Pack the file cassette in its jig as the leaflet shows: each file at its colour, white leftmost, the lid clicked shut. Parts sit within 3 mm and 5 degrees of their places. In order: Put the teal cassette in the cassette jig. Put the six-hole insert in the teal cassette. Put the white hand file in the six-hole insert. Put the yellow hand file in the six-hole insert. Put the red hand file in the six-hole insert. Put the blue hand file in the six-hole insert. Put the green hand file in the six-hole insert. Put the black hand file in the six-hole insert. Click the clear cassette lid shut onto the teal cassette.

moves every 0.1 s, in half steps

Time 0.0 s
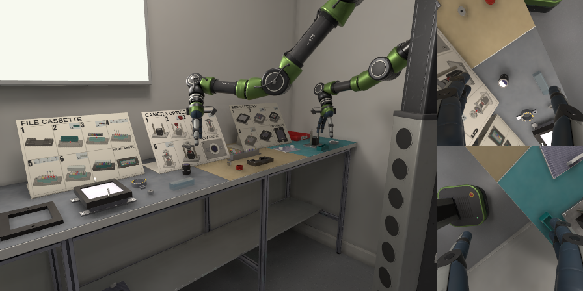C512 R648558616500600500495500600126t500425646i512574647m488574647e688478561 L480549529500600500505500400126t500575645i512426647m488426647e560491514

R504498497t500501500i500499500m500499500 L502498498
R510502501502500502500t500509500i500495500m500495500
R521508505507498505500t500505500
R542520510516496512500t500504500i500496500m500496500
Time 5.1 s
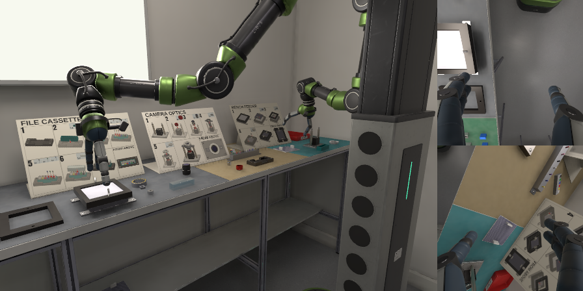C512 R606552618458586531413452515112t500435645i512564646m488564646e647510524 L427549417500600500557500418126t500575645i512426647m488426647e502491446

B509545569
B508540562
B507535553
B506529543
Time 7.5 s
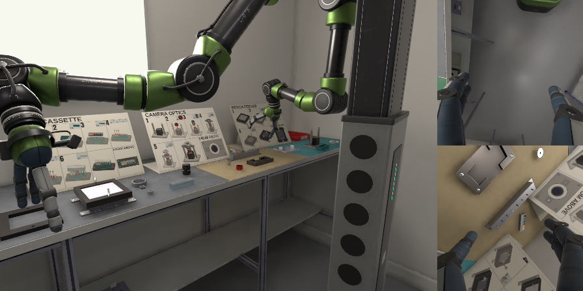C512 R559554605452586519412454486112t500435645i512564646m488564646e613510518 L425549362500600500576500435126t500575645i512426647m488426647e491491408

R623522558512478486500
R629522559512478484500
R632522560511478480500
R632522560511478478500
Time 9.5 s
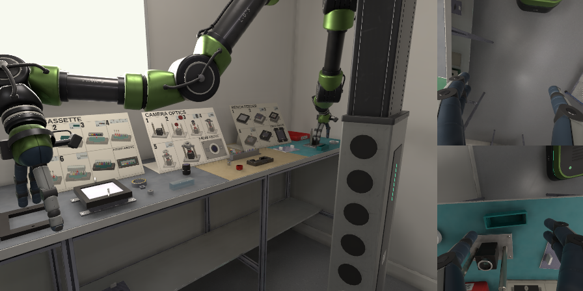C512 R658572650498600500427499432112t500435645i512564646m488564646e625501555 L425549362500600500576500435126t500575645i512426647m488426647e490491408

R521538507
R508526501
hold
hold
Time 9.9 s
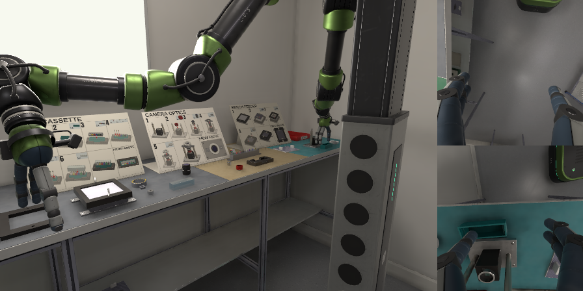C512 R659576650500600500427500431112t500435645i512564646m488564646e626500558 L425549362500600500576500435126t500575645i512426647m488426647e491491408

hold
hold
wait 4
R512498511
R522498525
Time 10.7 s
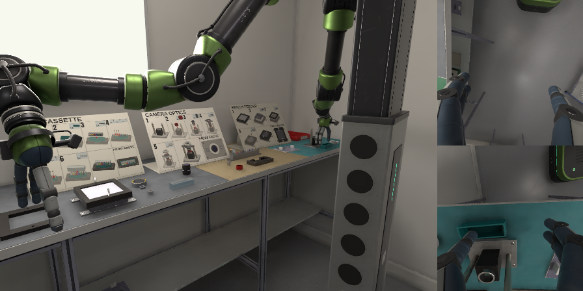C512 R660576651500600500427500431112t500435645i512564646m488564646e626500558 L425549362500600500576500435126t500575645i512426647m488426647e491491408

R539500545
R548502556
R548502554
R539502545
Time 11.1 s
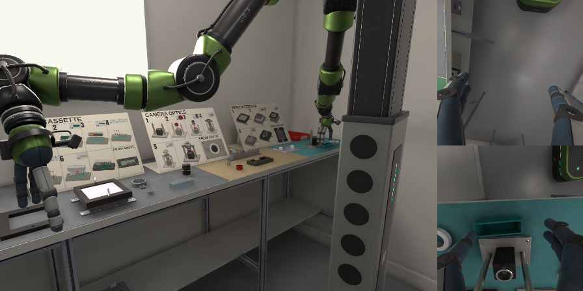C512 R665577657500600500427500431112t500435645i512564646m488564646e630493568 L425549362500600500576500435126t500575645i512426647m488426647e491491408

R524500527502500500500
hold
R504498501
hold
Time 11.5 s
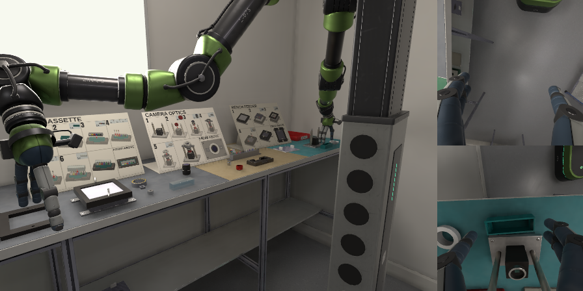C512 R669577662500600500427500431112t500435645i512564646m488564646e633488574 L425549362500600500576500435126t500575645i512426647m488426647e491491408

hold
hold
hold
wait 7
R500504498
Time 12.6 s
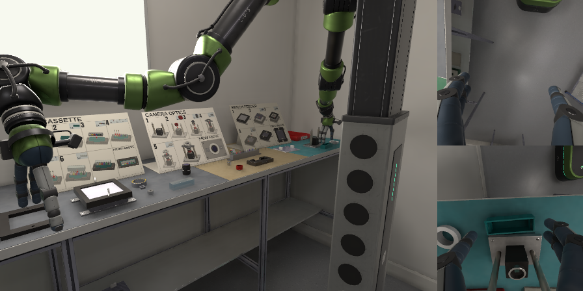C512 R669577662500600500427500431112t500435645i512564646m488564646e633488573 L425549362500600500576500435126t500575645i512426647m488426647e491491408

R500510498
R502518498
R502524500
R502528500
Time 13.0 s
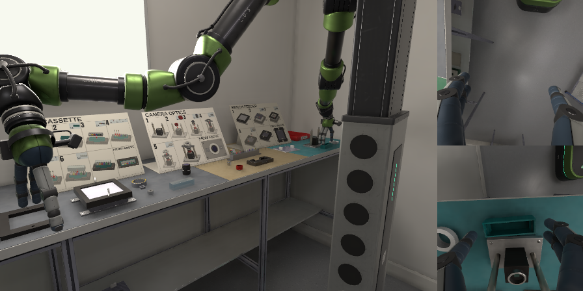C512 R669580662500600500427500431112t500435645i512564646m488564646e633487575 L425549362500600500576500435126t500575645i512426647m488426647e491491408

R502528500
R500524498
R500516498
hold
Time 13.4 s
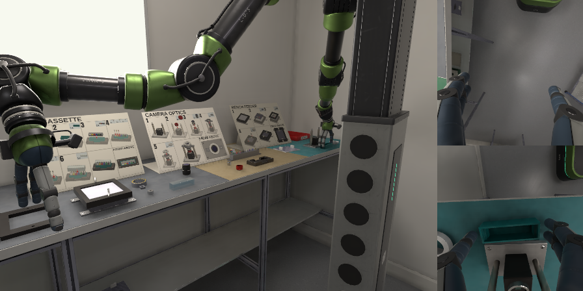C512 R669584662500600500427500431112t500435645i512564646m488564646e634483579 L425549362500600500576500435126t500575645i512426647m488426647e491491408

hold
R502500498
hold
hold
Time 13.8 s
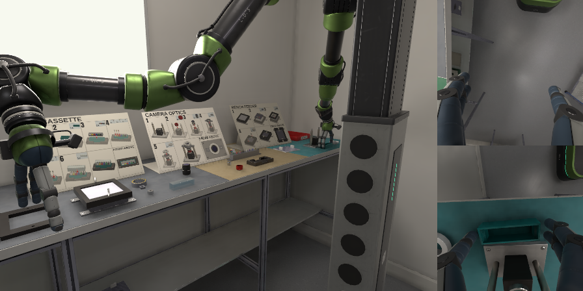C512 R669584662500600500427500431112t500435645i512564646m488564646e635482580 L425549362500600500576500435126t500575645i512426647m488426647e491491408

hold
Rt500509500i500491500m500491500
Rt500513500i500488500m500488500
Rt500512500i500488500m500488500
Rt500504500i500497500m500497500
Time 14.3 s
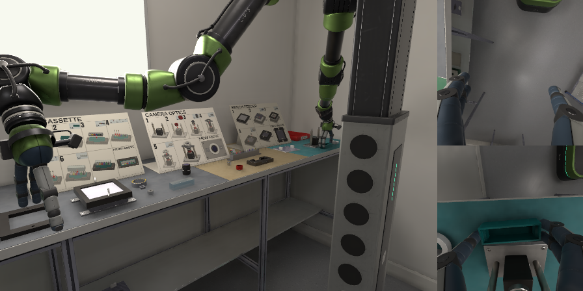C512 R669584662500600500427500431094t500444645i512555646m488555646e635482580 L425549362500600500576500435126t500575645i512426647m488426647e491491408

Rt500508501i500495501m500495501
Rt500514501i500491501m500491501
Rt500514501i500489501m500489501
Rt500515501i500487501m500487501
Rt500515500
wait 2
R502490498
R500480498
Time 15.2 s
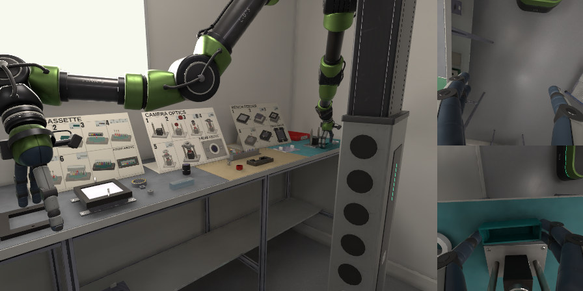C512 R669584662500600500427500431092t500446645i512555647m488555647e634482580 L425549362500600500576500435126t500575645i512426647m488426647e491491408

R491462491
R477444481
R455430464500500502500
R434424447
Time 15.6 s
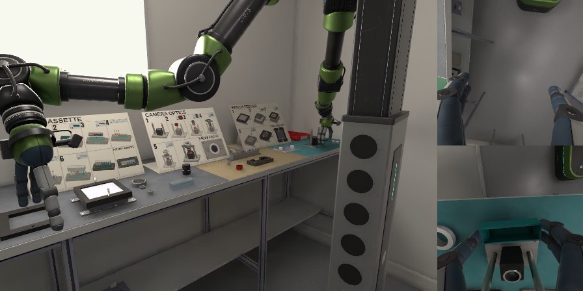C512 R667578661500600500427500431092t500446645i512555647m488555647e630492569 L425548362500600500576500435126t500575645i512426647m488426647e491491408

R414436431500502502500
R398454421501502504500
R389474416
R385488415501502504500
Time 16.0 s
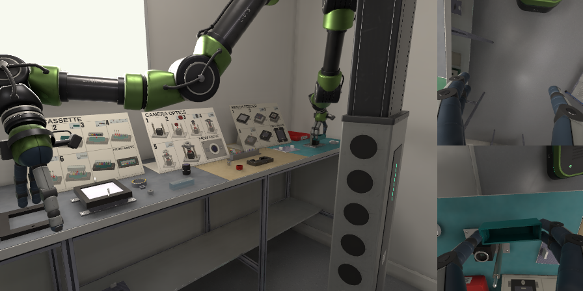C512 R651568649499600501427500432092t500446645i512555647m488555647e622503552 L425549362500600500576500435126t500575645i512426647m488426647e491491408

R385496413
R385498413501502504500
R385500413
R385500413501502504500
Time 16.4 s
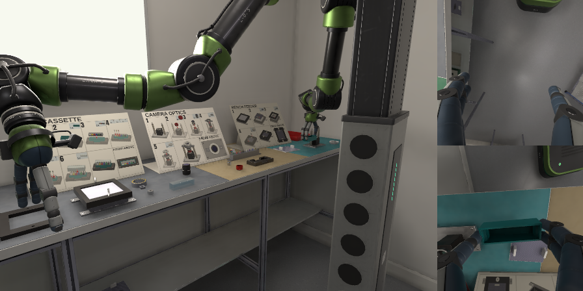C512 R632567635498600502426500433092t500446645i512555647m488555647e616508536 L425549362500600500576500435126t500575645i512426647m488426647e491491408

R385502413501500504500
R385502413501500506500
R385500413
R385500413501502504500
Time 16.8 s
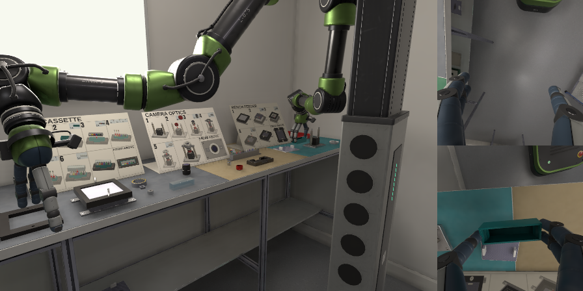C512 R613567621496600503426499433092t500446645i512555647m488555647e614510522 L425549362500600500576500435126t500575645i512426647m488426647e491491408

R387500415501502504500
R385502415
R385502415501502506500
R385502415
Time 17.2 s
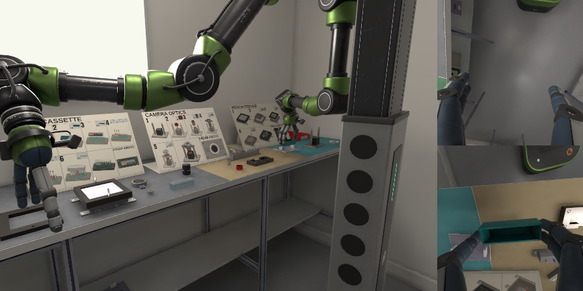C512 R594567607495600504425499434092t500446645i512555647m488555647e616510513 L425549362500600500576500435126t500575645i512426647m488426647e491491408

R385500413
R385502415501500504500
R385504415501500506500
R387510415
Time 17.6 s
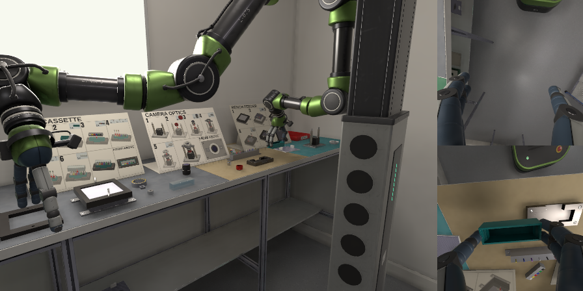C512 R575568593493600505425498434092t500446645i512555647m488555647e619510510 L425549362500600500576500435126t500575645i512426647m488426647e491491408

R392522420499502506500
R403534427
R424542444
R446546459
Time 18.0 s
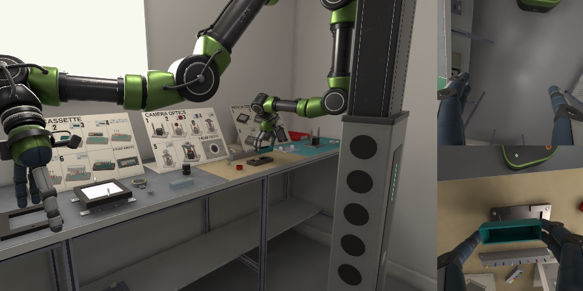C512 R559572581491599506424497435092t500446645i512555647m488555647e618510513 L425549362500600500576500435126t500575645i512426647m488426647e491491409

R469542478
R486532490500500502500
hold
hold
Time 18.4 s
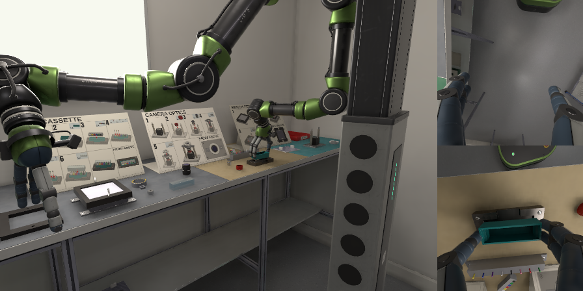C512 R555578578491599506424497435092t500446645i512555647m488555647e617510514 L425549362500600500576500435126t500575645i512426647m488426647e491491409

R502502500
hold
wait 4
R504500501
hold
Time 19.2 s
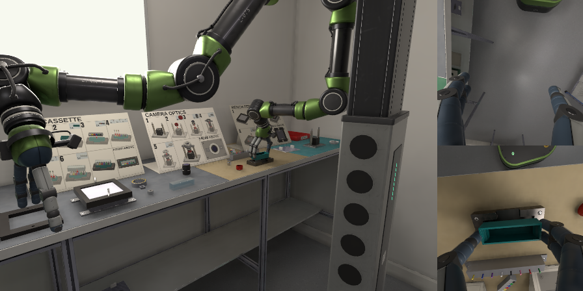C512 R555578578490599506424497435092t500446645i512555647m488555647e617510514 L425549362500600500576500435126t500575645i512426647m488426647e491491408

hold
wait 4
R502504500
R502508502
R502510502
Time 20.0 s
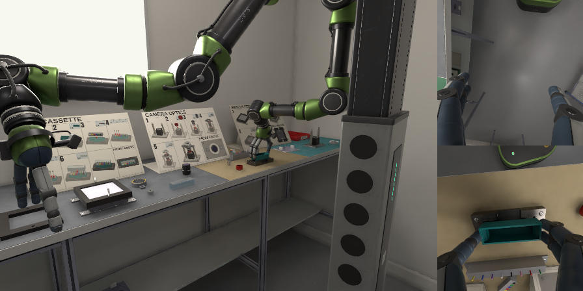C512 R555579578491599506424497435092t500446645i512555647m488555647e617510514 L425549362500600500576500435126t500575645i512426647m488426647e491491408

R502508502
R506506499
hold
R506502499497500496500
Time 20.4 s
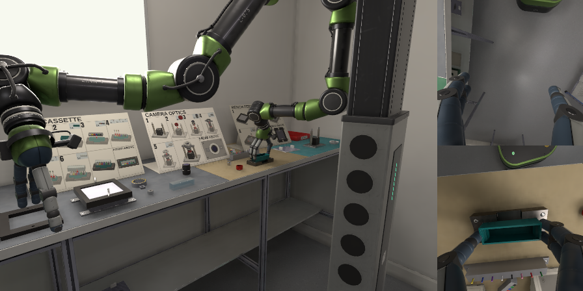C512 R555580578491599506424497435092t500446645i512555647m488555647e617510514 L425549362500600500576500435126t500575645i512426647m488426647e491491408

R502502502495500493500
R500504502492500489500
R498504502492500487500
R498506502492500489500
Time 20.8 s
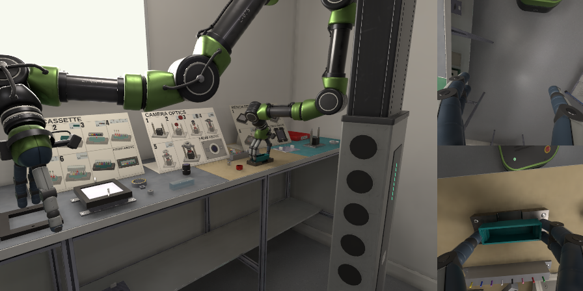C512 R555581579496600502424499435092t500446645i512555647m488555647e614510516 L425549362500600500576500435126t500575645i512426647m488426647e491491408

R498506502495500491500
hold
hold
hold
hold
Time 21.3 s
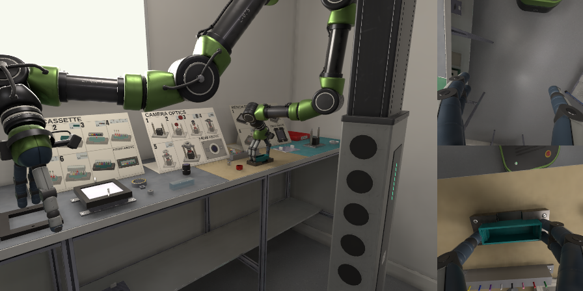C512 R555581579500600500424500435092t500446645i512555647m488555647e611510518 L425549362500600500576500435126t500575645i512426647m488426647e491491408

R502502500
Rt500511501i500490501m500490501
R502504500t500504500i500497500m500497500
R502504500t500499500i500501500m500501500
Rt500498500i500502500m500502500
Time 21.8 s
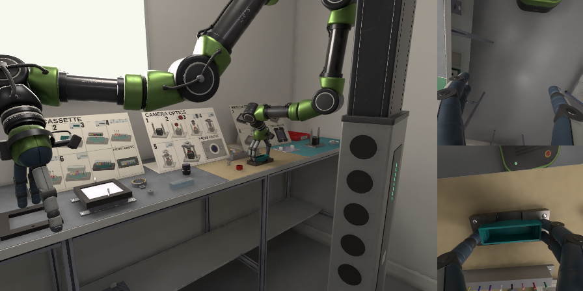C512 R554582579500600500424500435094t500445645i512556646m488556646e611510518 L425549362500600500576500435126t500575645i512426647m488426647e491491408

Rt500497500i500503500m500503500
Rt500496500i500505500m500505500
R504502499500500498500t500493500i500508500m500508500
Ri500509500m500508500
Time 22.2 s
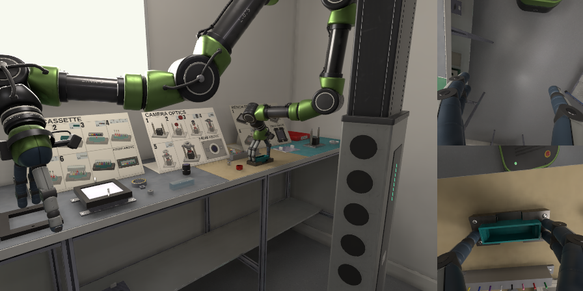C512 R555582579499600500424499435106t500439645i512562647m488562647e611510518 L425549362500600500576500435126t500575645i512426647m488426647e491491408

Rt500497500i500507500m500506500
R502502500i500504500
R502496502i500498500m500498500
R500488502t500504501i500497501m500497501
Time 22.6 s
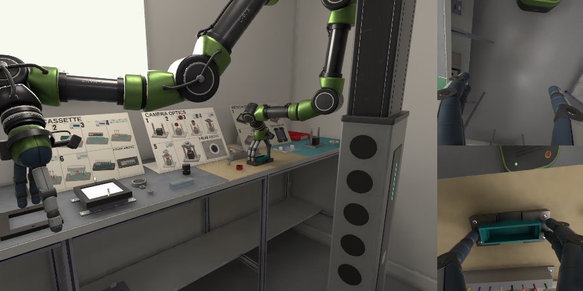C512 R555582579500600500424500435111t500437645i512565647m488565647e611510518 L425549362500600500576500435126t500575645i512426647m488426647e491491408

R495468511500494500500t500509502i500493502m500493502
R487446524500488500500t500515502i500489502m500490502
R476432544500478500500t500513501i500490501m500490501
R462430564500468500500t500494499i500504499m500504499
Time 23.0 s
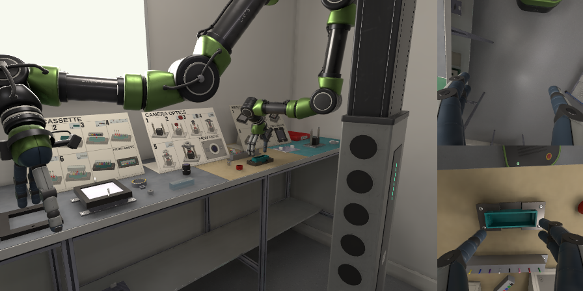C512 R552574583500600500429500429087t500451647i512555648m488555648e610510519 L425549362500600500576500435126t500575645i512426647m488426647e491491408

R452444579500458500500t500488498i500505498m500504498
R444462593500452500500
R441480597500448500500m500501499
R439490599500448502500
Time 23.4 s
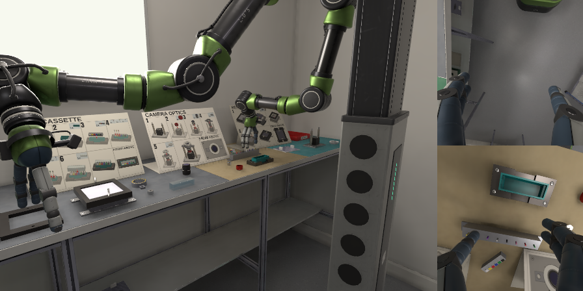C512 R542568597501600499450499413105t500439645i512561647m488560647e601509526 L425549362500600500576500435126t500575645i512426647m488426647e491491408

R439496599502448502500
R439498601502448502500
R439502599502448502500
R439510599502448502500
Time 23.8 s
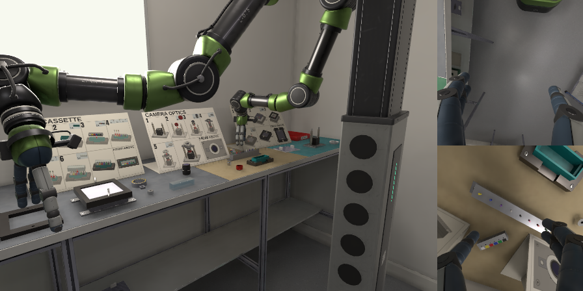C512 R532568613501600499477499403105t500439645i512561646m488560647e592505536 L425549362500600500576500435126t500575645i512426647m488426647e491491408

R442526595502450502500
R448544588502454502500
R457552571500464502500
R472550548500474502500
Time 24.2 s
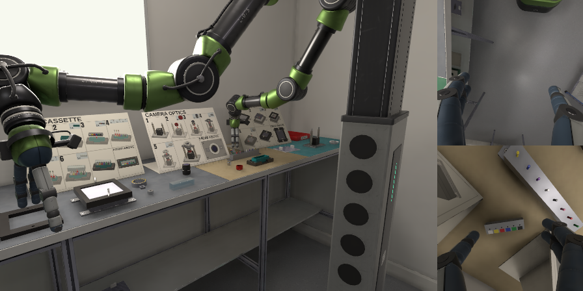C512 R524575627501600500501500400105t500438645i512561646m488560647e583499548 L425549362500600500576500435126t500575645i512426647m488426647e491491408

R485538526
hold
hold
hold
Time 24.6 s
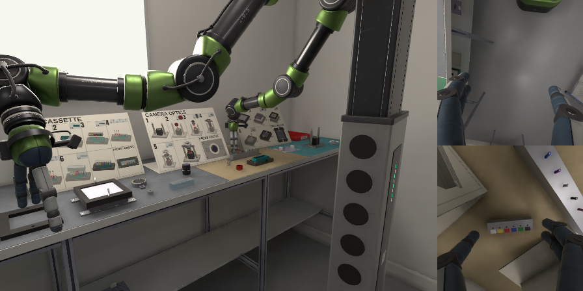C512 R522578629500600500505500400105t500438645i512561646m488560647e580496552 L425549362500600500576500435126t500575645i512426647m488426647e491491408

hold
R502500500
hold
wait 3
R502504500
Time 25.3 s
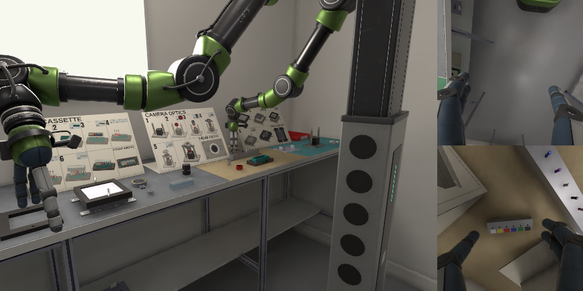C512 R522578629500600500505500400105t500438645i512561646m488560647e580496552 L425549362500600500576500435126t500575645i512426647m488426647e491491408

R502510500500498500500
R500520502
R502528502
R502530500
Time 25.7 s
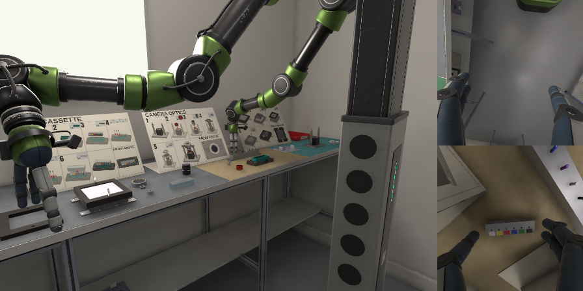C512 R522582629500600500506500400105t500438645i512561646m488560647e579495553 L425549362500600500576500435126t500575645i512426647m488426647e491491408

R502530500
R502522500
R502516500
R504508499
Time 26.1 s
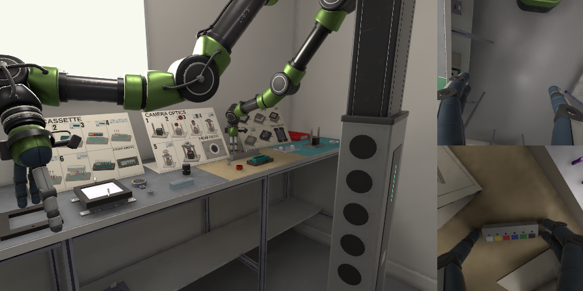C512 R522586629500600500506500400105t500438645i512561646m488560647e577493555 L425549362500600500576500435126t500575645i512426647m488426647e491491408

hold
hold
hold
R502500500t500509500i500491500m500492500
Rt500512500i500488500m500488500
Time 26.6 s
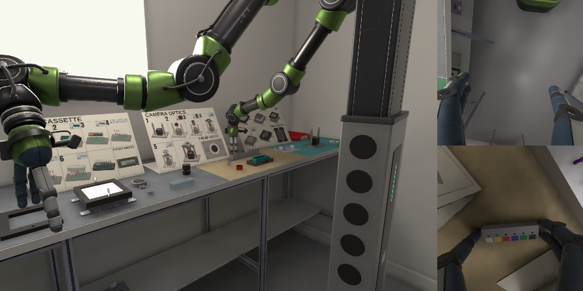C512 R522586629500600500506500400096t500443645i512556647m488556647e577493555 L425549362500600500576500435126t500575645i512426647m488426647e491491408

Rt500512500i500488500m500488500
Rt500503500i500498500m500498500
Rt500507501i500495501m500496501
Rt500512501i500491501m500492501
R504498499t500514500i500489500m500490500
Rt500514500i500488500m500488500
Ri500487500
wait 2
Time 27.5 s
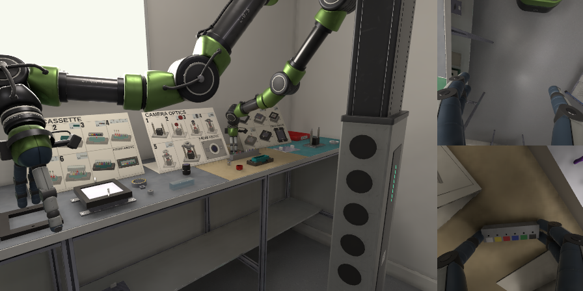C512 R522586629500600500506500400085t500449646i512551647m488551647e577493555 L425549362500600500576500435126t500575645i512426647m488426647e491491408

R504490499
R504478497500504502500
R507454493500514502500
R511434488502528502500
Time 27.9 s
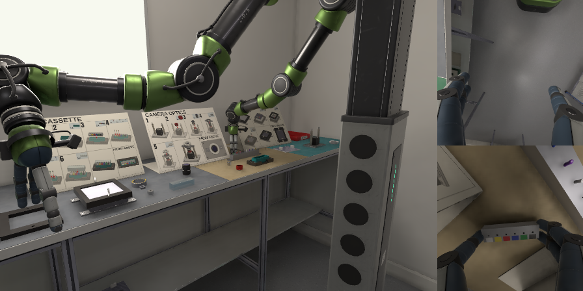C512 R522582629500600500502500400085t500449646i512551647m488551647e578494554 L425549362500600500576500435126t500575645i512426647m488426647e491491408

R517414479502548500500
R522406471502566500500
R525410464500580502500
R529424462500588502500
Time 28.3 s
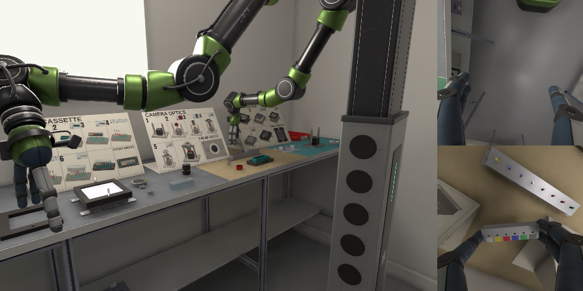C512 R524570625499600501473501404085t500449646i512551647m488551647e582498548 L425549362500600500576500435126t500575645i512426647m488426647e491491408

R529444460500590502500
R529462460500592502500
R529478460500592502500
R529488462500592502500
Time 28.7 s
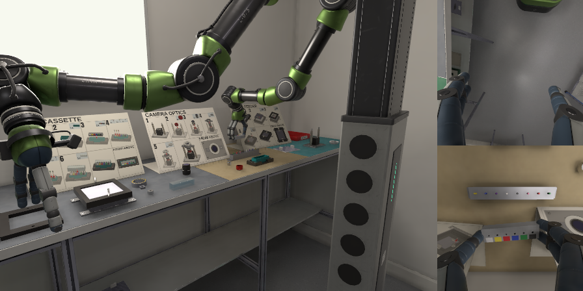C512 R529562618498600503430500429085t500449646i512551647m488551647e581499546 L425549362500600500576500435126t500575645i512426647m488426647e491491408

R529494462503592506500
R531496459504590512500
R532498457509586521500
R534500457512580531500
